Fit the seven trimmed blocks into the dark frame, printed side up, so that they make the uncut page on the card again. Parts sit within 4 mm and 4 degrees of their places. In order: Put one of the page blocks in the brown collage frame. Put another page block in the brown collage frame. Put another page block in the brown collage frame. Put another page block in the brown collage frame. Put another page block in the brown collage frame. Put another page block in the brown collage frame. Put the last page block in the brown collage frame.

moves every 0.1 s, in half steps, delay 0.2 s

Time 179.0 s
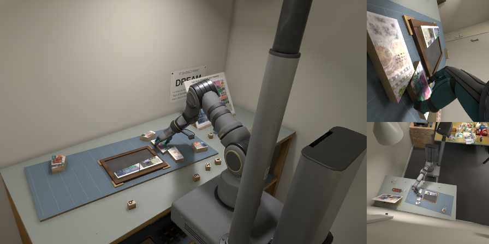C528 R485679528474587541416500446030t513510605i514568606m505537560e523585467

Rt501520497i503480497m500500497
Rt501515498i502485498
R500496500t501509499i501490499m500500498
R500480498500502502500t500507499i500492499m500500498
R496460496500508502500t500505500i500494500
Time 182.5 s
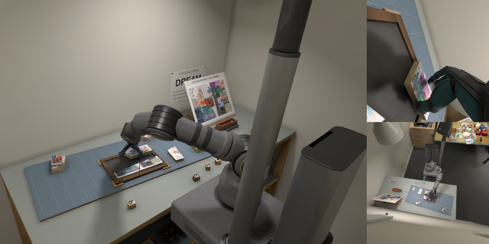C528 R460674506541587527444500583031t513509604i512569605m505538553e493589417

R502512504498500500500
R502510506
R502506508
R502504510
R504502510
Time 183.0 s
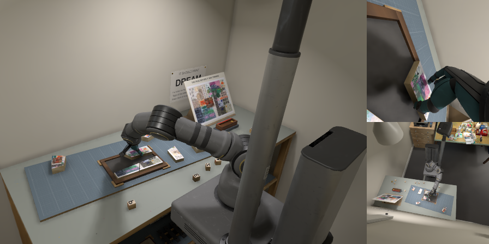C528 R460677507540588526444501583031t513509604i512569605m505538553e493591419

R504502508
R502502504
hold
hold
R502500502
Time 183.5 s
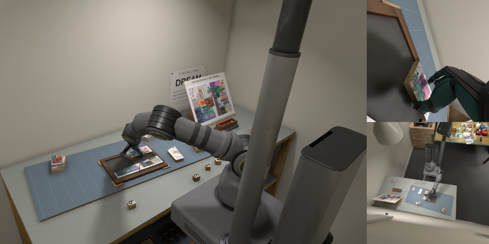C528 R460677508540588526444501583032t513509604i512569605m505538553e493591420

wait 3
Rt500508500i501492500
R500500504t500503500i501497500
Rt500499500i500501500
R500496504t500499500
R502476504t500499500i500502500
R506452504502494502500i500501500
R526438500508476508500t500497500i500504500
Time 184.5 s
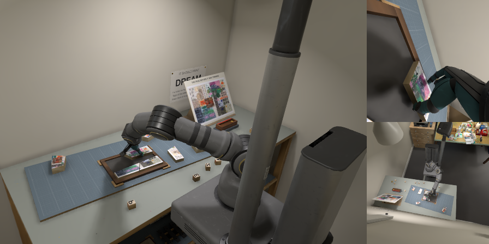C528 R460676508540588526444501583035t513506604i512570605m505538553e493591420

R550438498512454512500t500496500i500505500m500499504
R574452496512434518500m500500505
R588470496508422518500m500500505e574404548
R598486497504412516500m500500505e580422584
R602494497500406512500m500499504e575448602
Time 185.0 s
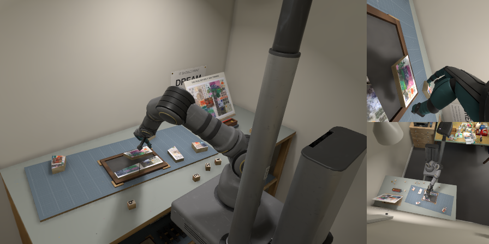C528 R471664509518588544418489557041t513503604i512575605m505537557e503572421

R606498497498404504500t499501500m500499504e561476604
R610502497496404496500e542502596
R610504497498408484500
R604508499502414478500
R582514500504434478500
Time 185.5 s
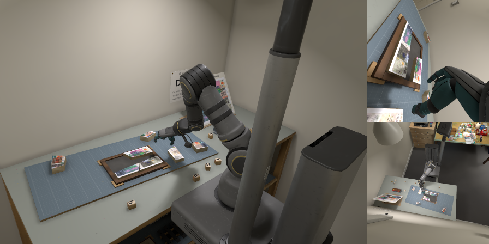C528 R493663508483588544402488486040t512503604i512575605m505536562e516567442

R556522502504456482500
R528518504502478490500
R512510504
R504502502500498498500
hold
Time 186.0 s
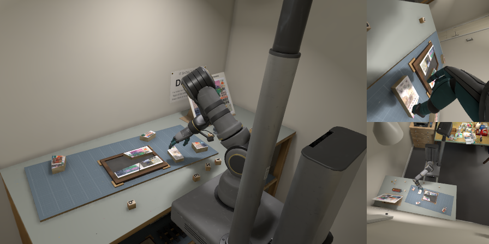C528 R505667507479589541411499455040t512503604i512575605m505536562e516571449

R500500502
hold
hold
hold
R496518508
R492536514
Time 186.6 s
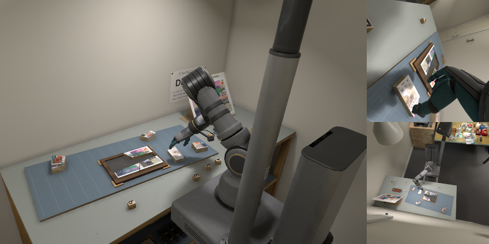C528 R505667508479589540411500454040t512503604i512575605m505536562e516571449

R490550520
R492550520t500502500i500497500
R494544514t500508500i500492500
R498532508t500503500i500496500
R498518502t501516499i501484499m500500498
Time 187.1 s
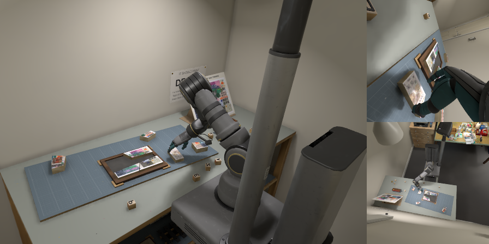C528 R504675511480589540411500454038t512504604i513574605m505536562e514579455

R500506502t500502500i500497500m500501500
Rt500503500i500497500
Rt501509499i501489499m500500499
Rt502522496i503477495m500500497
Rt503530493i504470491
Rt502524495i503476493m500500497
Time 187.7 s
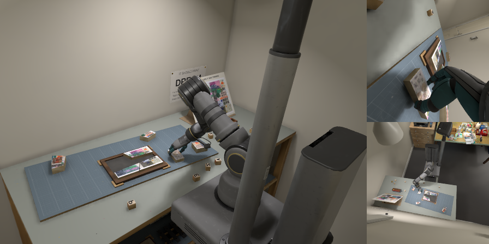C528 R503679512480589541411500454027t513511604i513565605m505537561e514580456

Rt501521496i501478495m500500497
Rt501517497i500483496
Rt501513498i500487498m500500497
Rt501510499i500490499
R500496500t501507499i500494499m500500498
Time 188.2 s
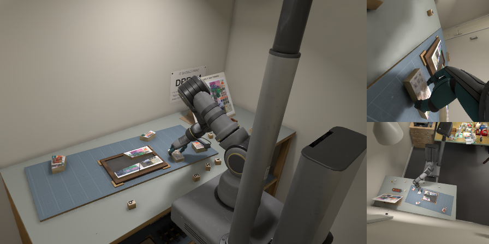C528 R503679512480589540411500455026t512512605i513564605m505537557e514580456

R498478500t501505500i500495500
R490456498500506500500t501504500m500500501e498472474
R462440490500522500500t501505500e494450444
R430440480500544500500t500507499i501492499e490438414
R392456467500566500500t500507499i501494499
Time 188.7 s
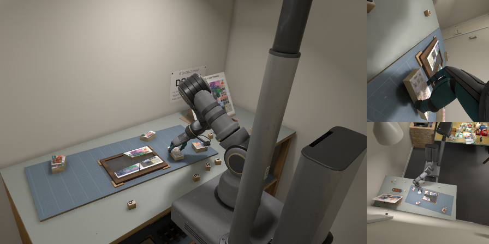C528 R502674511480589541410500457028t513510605i512565606m505537555e514578454

R368476459500584500500t500505499i501495499
R356492455500592500500
R352498453500598500500t500509500i501492499
R352498453500598500500t500513499i501488498m500500499
R350500451500598500500t500514499i501487498m500500498
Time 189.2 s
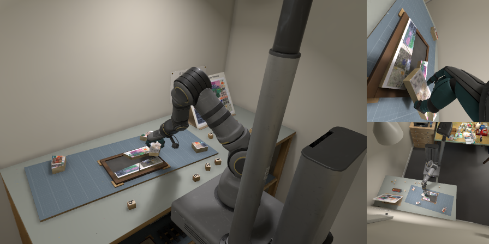C528 R473667503510589544402500521028t513510604i513565605m505537556e509567428

R356504453502592500500
R366512457502584500500t500511498i501488498m500501498
R400522467502562500500t500510499i501489499
R438530480500540502500t500509499i501490499
R474524492500520502500t501508499i501491499
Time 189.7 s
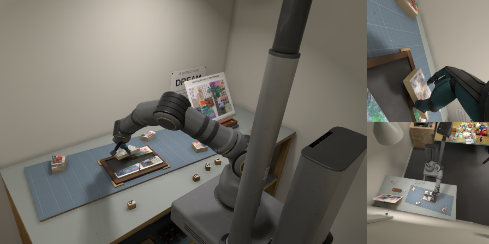C528 R443668493536589528438501578027t512511604i513565605m505538553e495585417

Ri501492499
R498502500t500507500i500493499
Rm500499501
hold
Ri501493499
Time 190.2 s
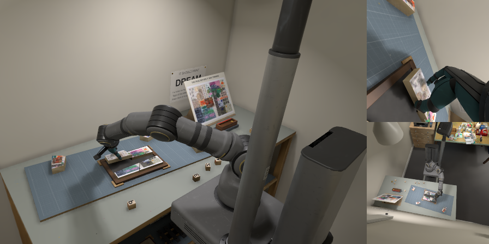C528 R440671491538589525445500583028t513511605i512565606m505538553e493590417

hold
hold
R504502504498498502500t500509499
R504508506t500510499i501492499
R504510504498498502500i501491499m500501499
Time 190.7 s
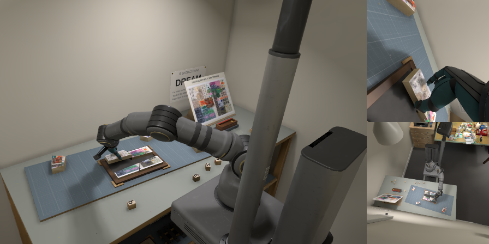C528 R440671491537589525445500583028t512510605i513565605m505537554e493590417

R502512502
R504512502t501509499
R504512504
R504510504
R502510504
